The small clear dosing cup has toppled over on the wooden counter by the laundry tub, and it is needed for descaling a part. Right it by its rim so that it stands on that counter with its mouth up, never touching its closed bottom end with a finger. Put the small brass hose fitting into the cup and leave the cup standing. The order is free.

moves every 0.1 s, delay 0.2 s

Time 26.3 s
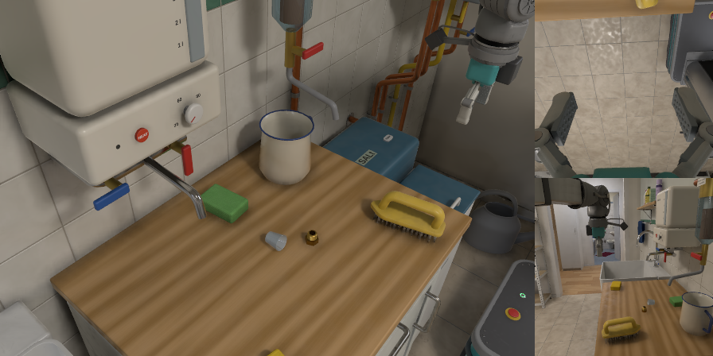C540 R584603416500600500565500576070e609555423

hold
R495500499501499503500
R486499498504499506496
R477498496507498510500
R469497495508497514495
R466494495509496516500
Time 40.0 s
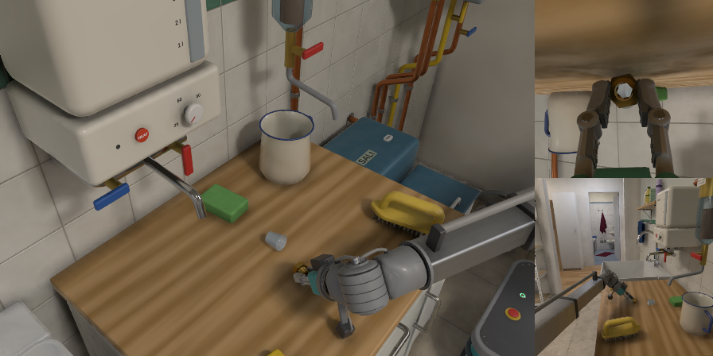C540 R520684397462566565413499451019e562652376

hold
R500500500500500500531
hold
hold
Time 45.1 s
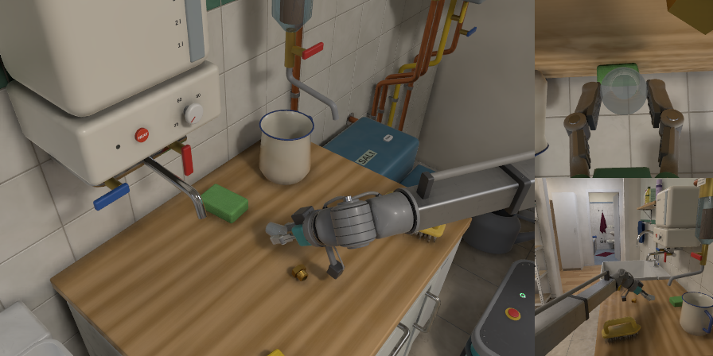C540 R509675417442564550435500424034e562644401

hold
hold
hold
hold
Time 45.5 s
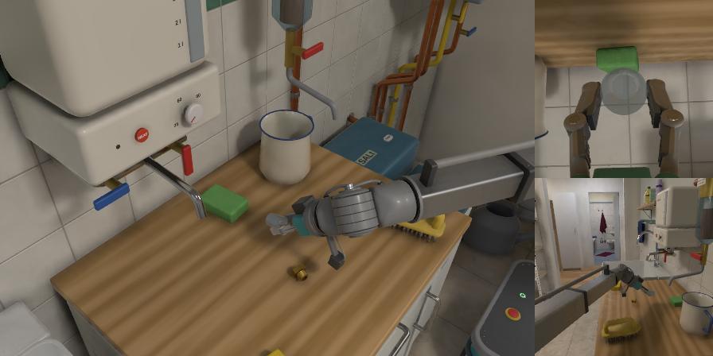C540 R509670417442565550435500424034e562638401

R498500499495500504500
R497500497489499508500
R496501496484498510500
R495500496480498511500
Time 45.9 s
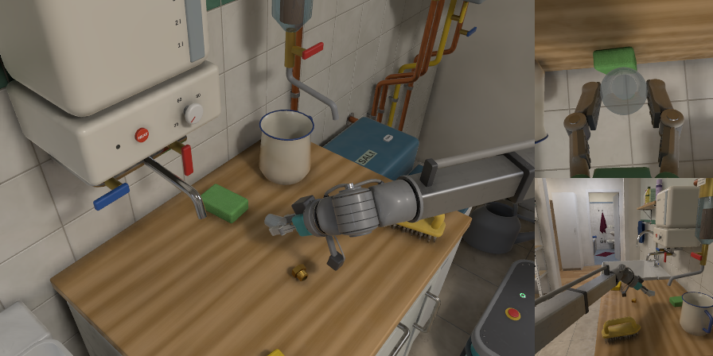C540 R508670417439565546435493424034e562639401

R494500496476498511500
R494500494474498509500
R494501493473498506500
R494501494473498503500
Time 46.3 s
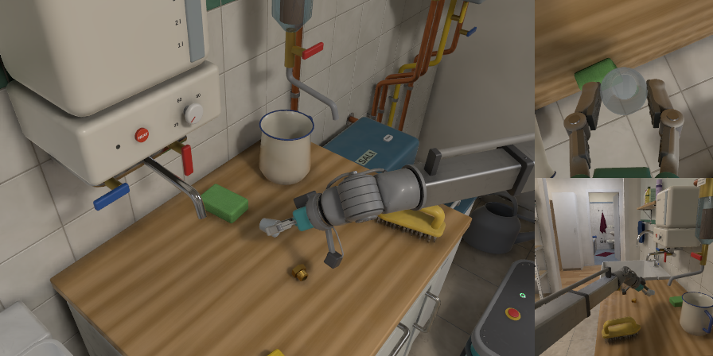C540 R506670415428565523441460430034e566639409

R495501495473498501500
R495501494473498498500
R495501494473498494500
R494501494473498492500
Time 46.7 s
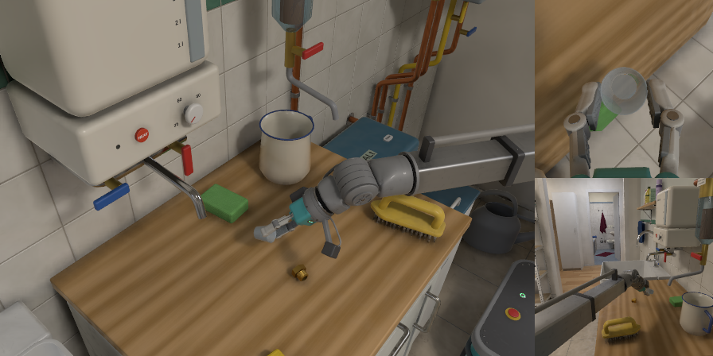C540 R504671412425566494445432451034e566639419

R495501494474498489500
R495502494476498486500
R495502494478499484500
R495503494480499482500
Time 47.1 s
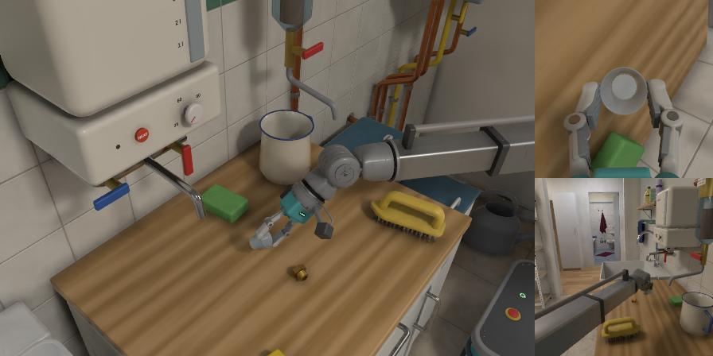C540 R501672410434567466436426479034e560639429

R495503494482499479500
R495504494484499477500
R496505494488499476500
R496505495491500475500
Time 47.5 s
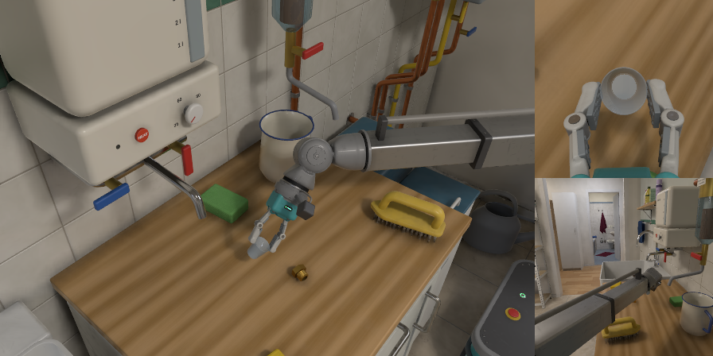C540 R499673407455570445417444498034e548639436

R495507496495501474500
R495508496500501474500
R496510496505502479500
R498510497508502485500
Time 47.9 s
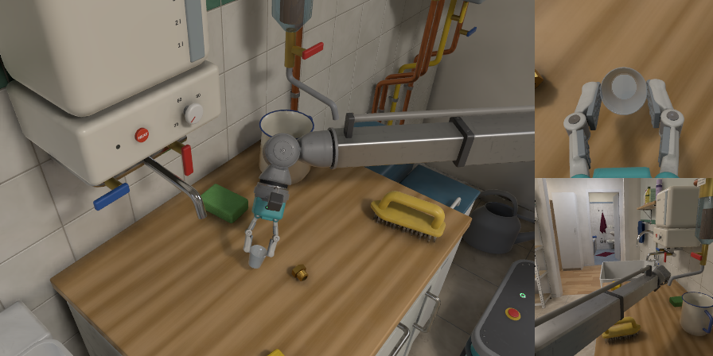C540 R497676405482575436402480503034e533639439

R499509499508501491500
R499508501507500496500
R500504500504500498500
R500501500
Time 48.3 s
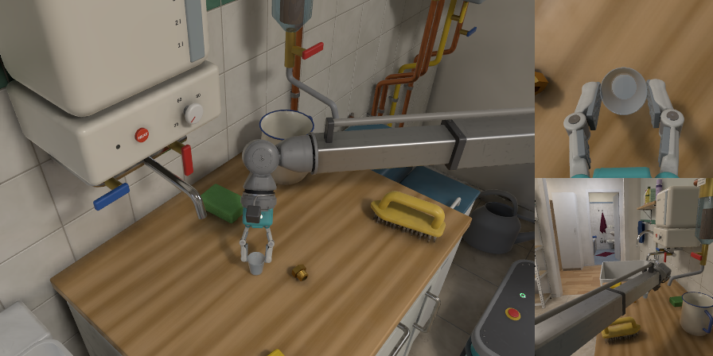C540 R496679404497583445400499505034e523639434

R500501500501500500500
hold
R500500500500500500500
hold
hold
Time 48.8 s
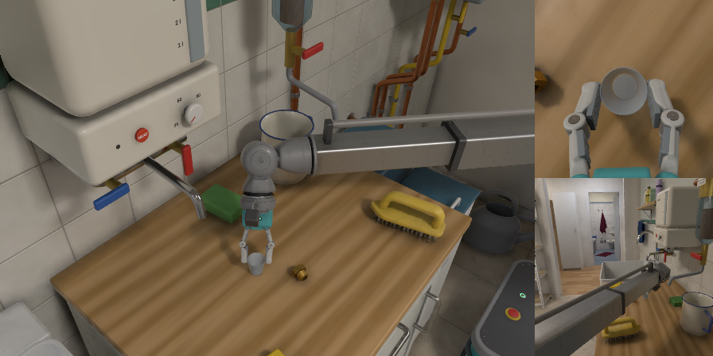C540 R496680404498585447400500505034e522639433

hold
R500500500500500500500
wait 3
R500500500500500500520
hold
hold
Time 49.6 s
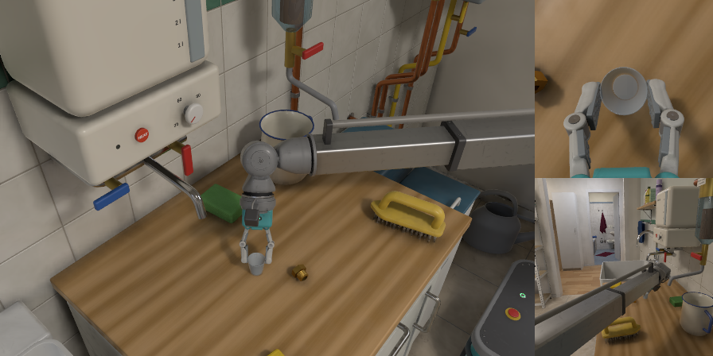C540 R496680404498585447400501505034e522639433

hold
hold
hold
hold
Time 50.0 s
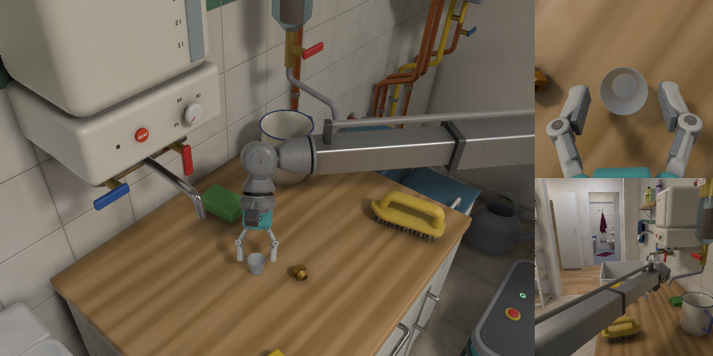C540 R496680404498585447400501505054e522639433

R499497501498500501500
R499493503493500501500
R503490507490497501500
R509489511489493500500
R516491509492485500500
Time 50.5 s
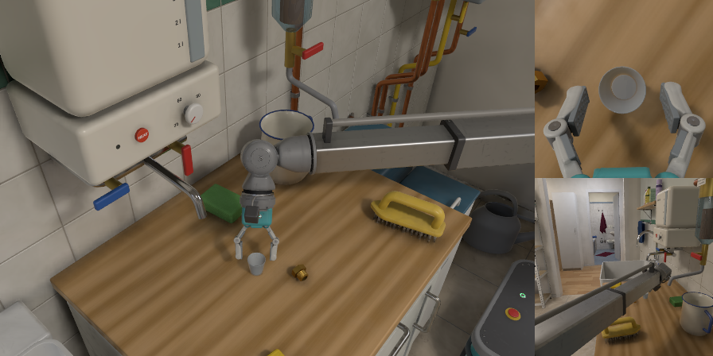C540 R496679405497582443400500505054e522639435

R523497505498475500500
R524502501502471500500
R522503500503472501497
R519503499503477501497
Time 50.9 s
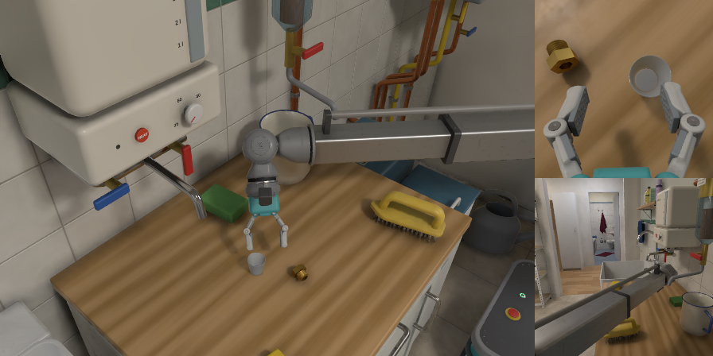C540 R502676408511576436402500482054e522639441

R516503499503482501497
R510502499502488501500
hold
R501500500500499500500
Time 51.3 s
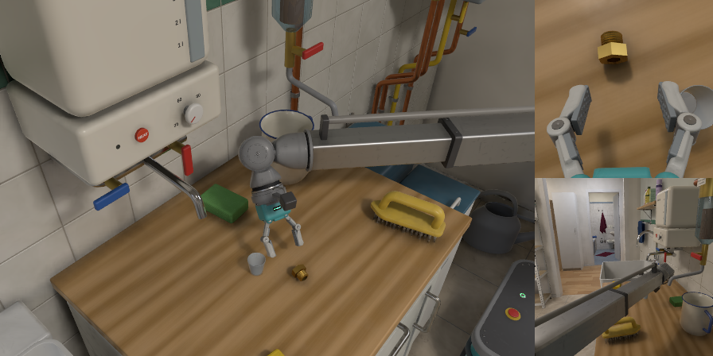C540 R511677408531579447414500449051e521639436

hold
hold
hold
hold
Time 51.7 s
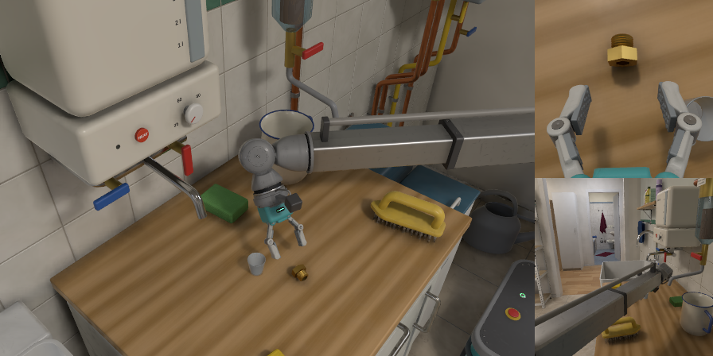C540 R512677408533579448416499445051e521639435

R500505500e499505500
R500511500e499511500
R499513500e499513500
R500507500e499508500
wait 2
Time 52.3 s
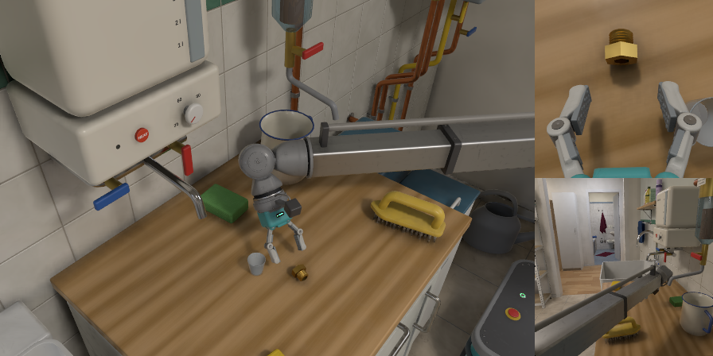C540 R512681408533579448416499445051e521643435

hold
R504500494500500500495
R508501488501501500500
R509504488504501502500
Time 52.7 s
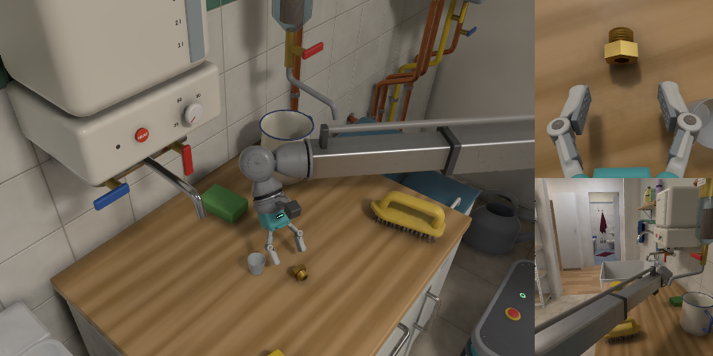C540 R512682408533579448416499445051e521643435

R507507491506500504500
R504508494507500504500
R501507498506500504500
R500504500504500503500
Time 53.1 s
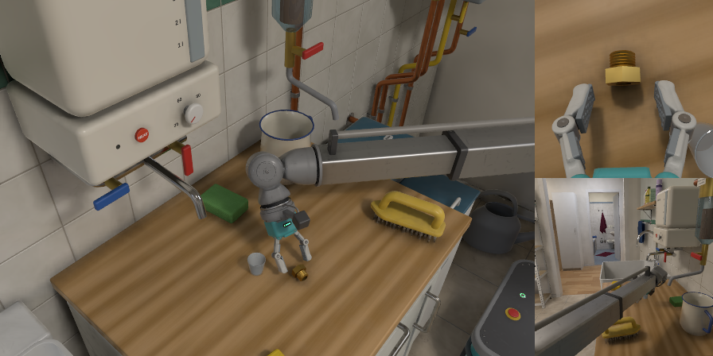C540 R515683403531582452416500446046e526643429

hold
hold
hold
R500500500500500500474
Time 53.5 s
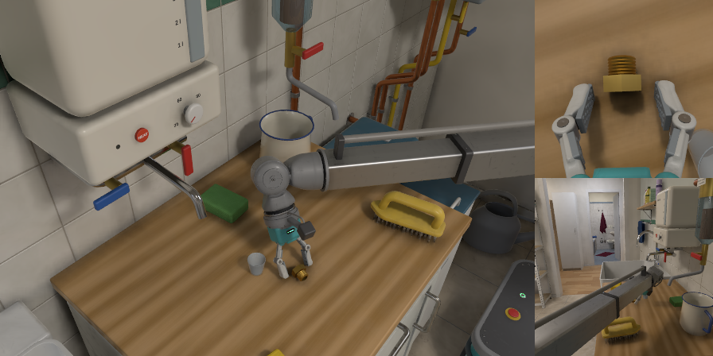C540 R515685402527586458416500446046e527643427

hold
hold
hold
hold
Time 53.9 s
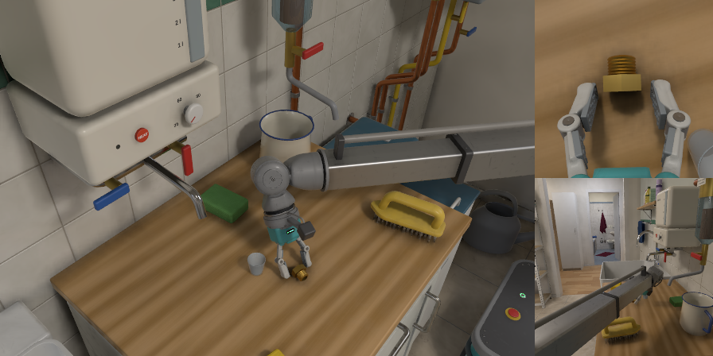C540 R515685402527586458416500446037e527643427

hold
hold
hold
R500497500498500498490
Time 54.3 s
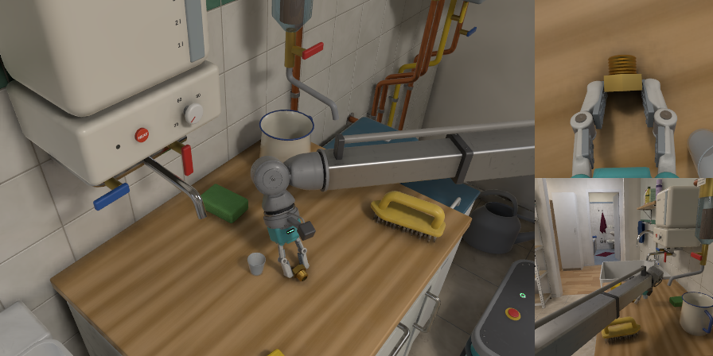C540 R515685402527586458416500446027e527643427

R500493500494500496500
R500489500489500495500
R499484501485500494500
R498483501482499499500
R497484500480498508500
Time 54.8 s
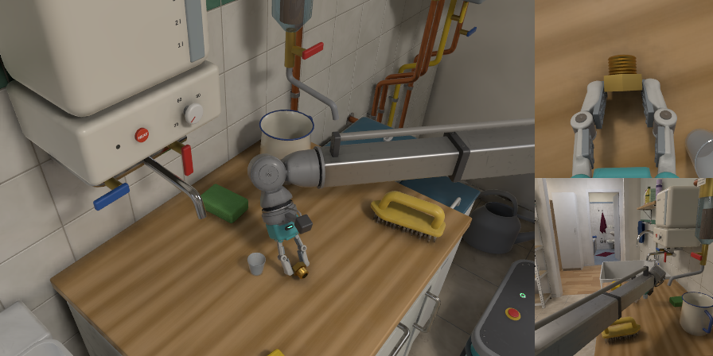C540 R515683402531581450416499446026e526643430

R497486500481499516500
R496489501483501522500
R496492500487501526500
R497493499491502528500
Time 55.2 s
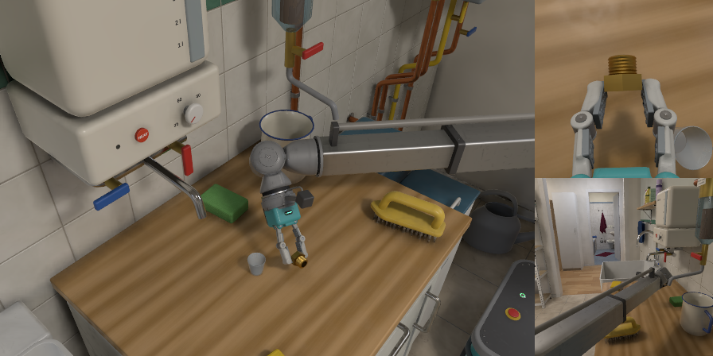C540 R514676403525567431419476447026e527643439

R497495499495503528500
R496495500498503529500
R496496500501503529500
R497497501504503529500
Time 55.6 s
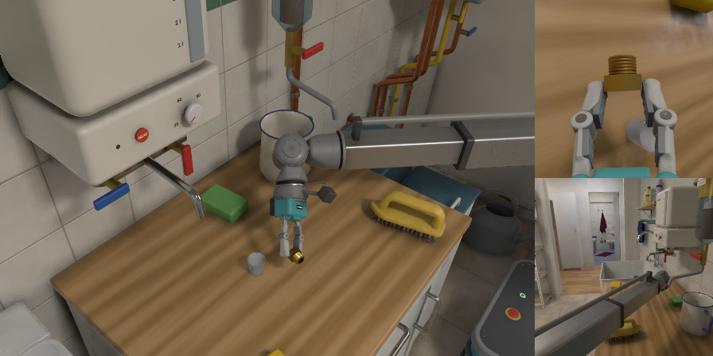C540 R512673403497561421436438454026e540643443

R497497500508503528500
R496498500510504527500
R496498500513504526500
R497498501516504525500
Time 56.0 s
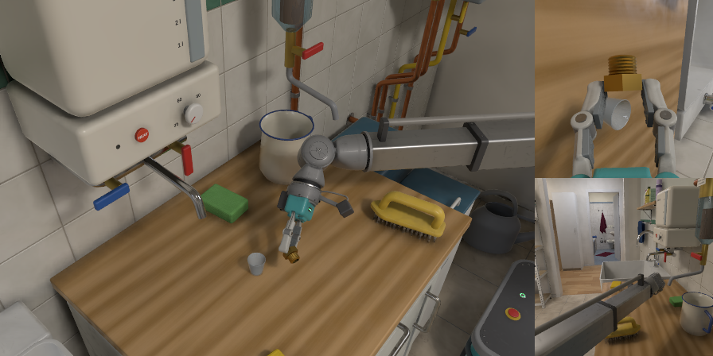C540 R511672403467559426466419451026e552643441

R497498501518504523500
R497498500520504521500
R497499501522505519500
R497499501524505517500
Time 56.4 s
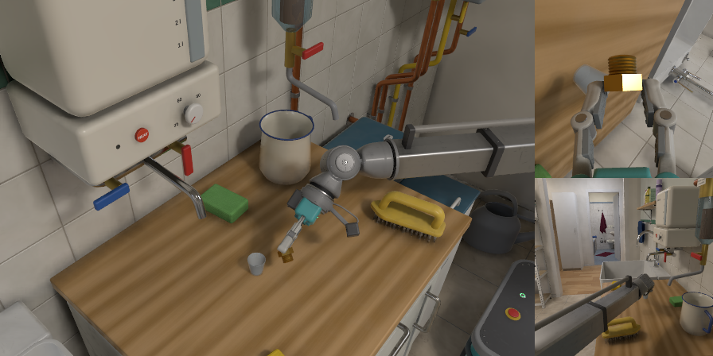C540 R509671403441557442493426434026e563643434

R497499501525505514500
R497499501526504512500
R497499501526504509500
R498499501525504506500
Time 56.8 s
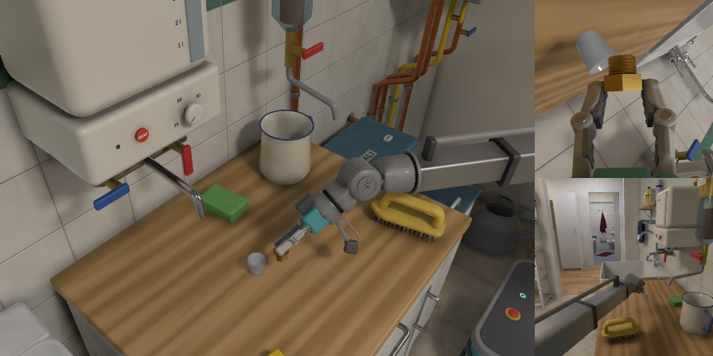C540 R508671403424556468503454411026e570643424

R498499501522504504500
R498499501518503502500
R499500501512502501500
hold
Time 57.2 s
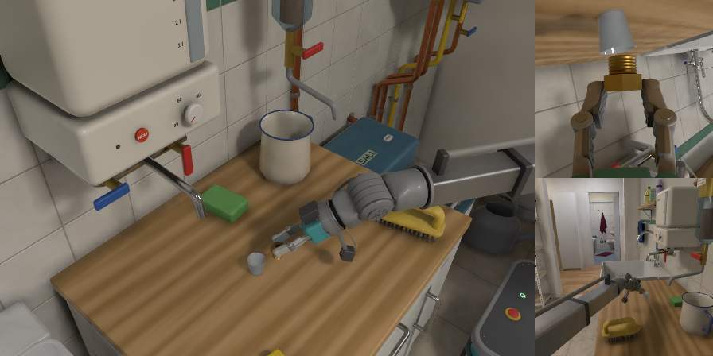C540 R507670404417555493501489401026e572643414

R500500500501501500500
R500500500
hold
R498500500
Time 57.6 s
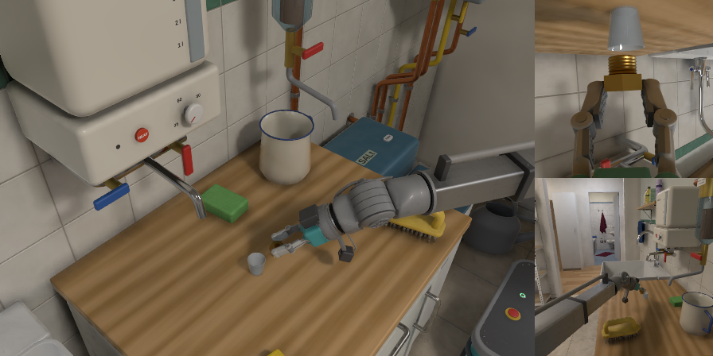C540 R506670404417555501499500400026e572643410

R494500499
R489500499
R486499499
R486499499
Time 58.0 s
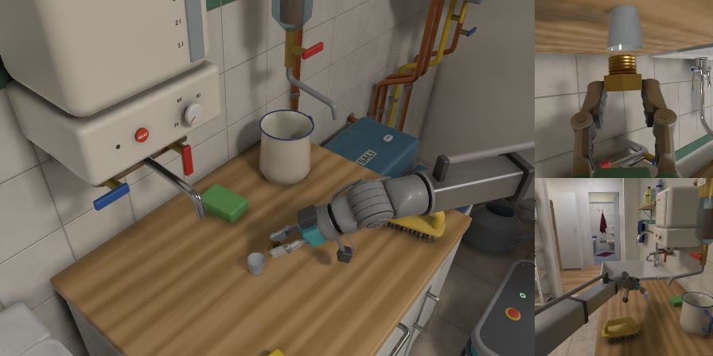C540 R505670404417555501499500400026e570643410

R488499499
R490501500
R492503500500500498500
R494506499500500495500
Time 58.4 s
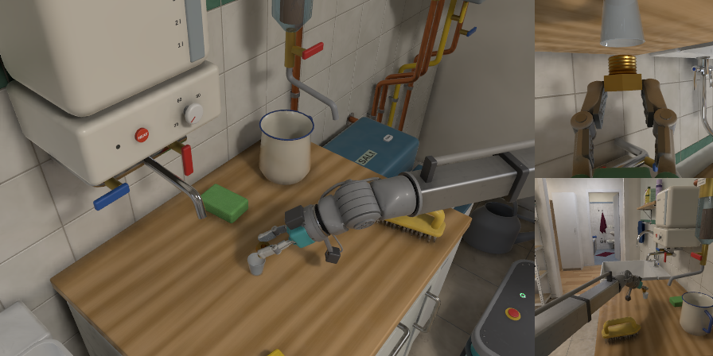C540 R500670403417555501499500400026e565643409

R496507499500500494500
R498508500500499494500
R499508501500499494500
R499507500500500494500
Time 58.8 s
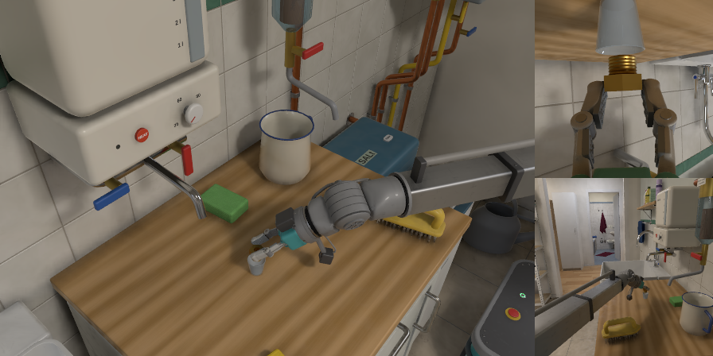C540 R496672403419559501499500400026e560643409

R500506500500501495500
R500504500500500496500
hold
R500500500
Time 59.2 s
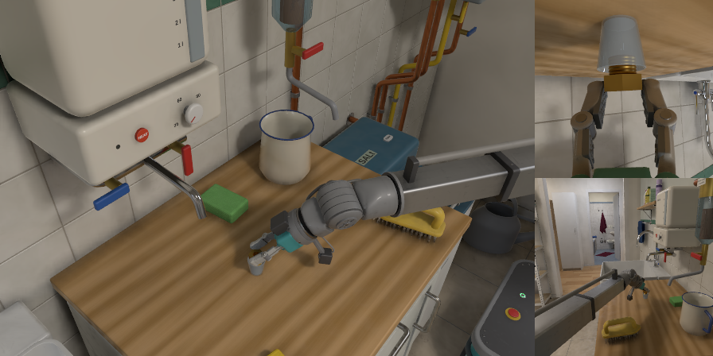C540 R496676403425567501499500400026e557643409

hold
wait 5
R500499500500500500518
hold
hold
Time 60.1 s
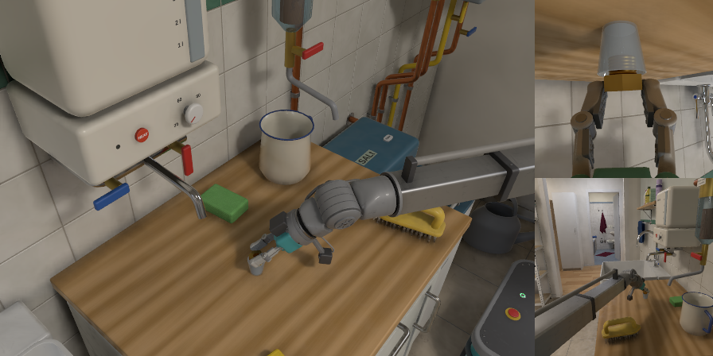C540 R496676403426568500499500400026e557643409

hold
hold
hold
R501497500500500502500
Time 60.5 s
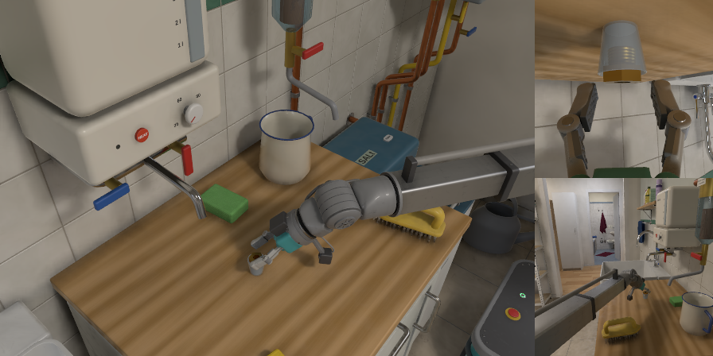C540 R496676403426568500499500400044e557643409

R502492500500500506500
R508486500500500510503
R517481501500500514500
R526480501500500514511
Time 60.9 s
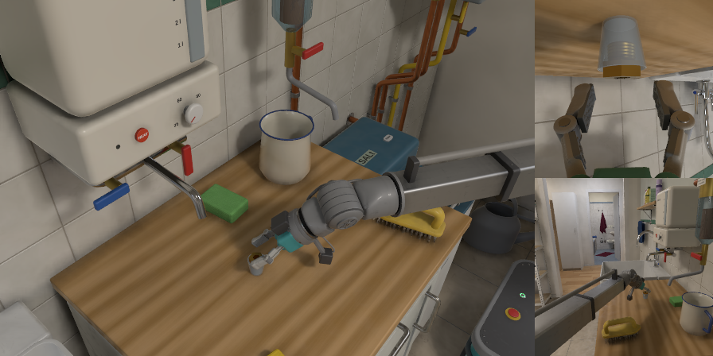C540 R496675403424565500499500400044e558643409

R532482500500500512500
R531486500500500509509
R527490500500500506500
R518494500500500504500
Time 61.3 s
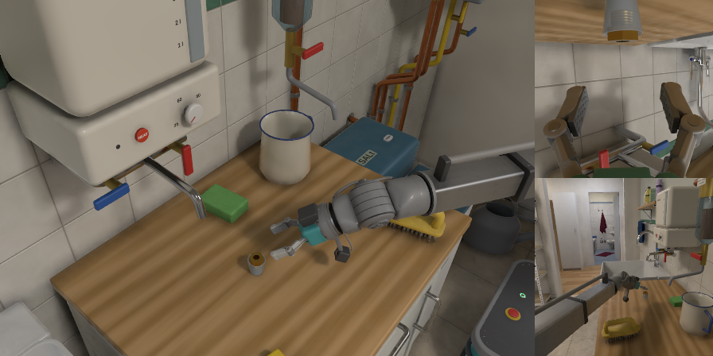C540 R506667403413549500499500400055e574643410

hold
R501500500
hold
hold
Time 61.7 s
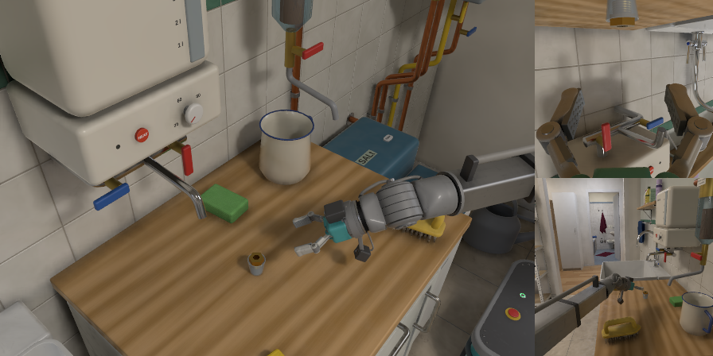C540 R515664403410543500500500400060e583643410

hold
hold
hold
hold
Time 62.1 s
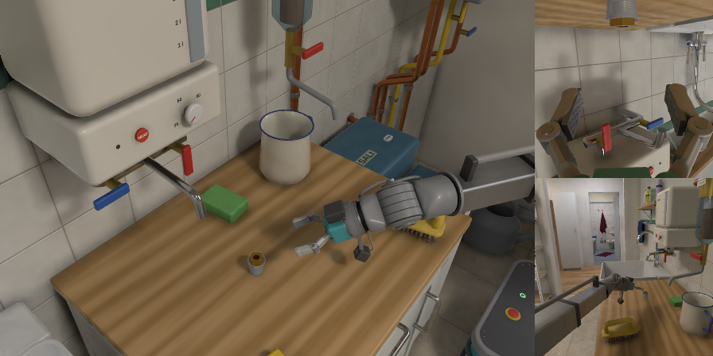C540 R515664403410543500499500400060e583643410

hold
hold
hold
hold
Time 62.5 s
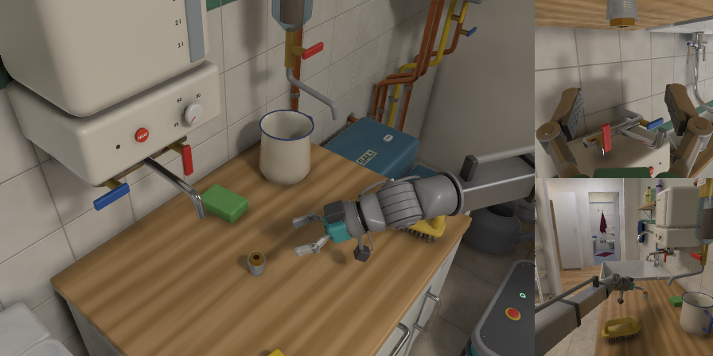C540 R515664403410543500499500400060e583643410

done
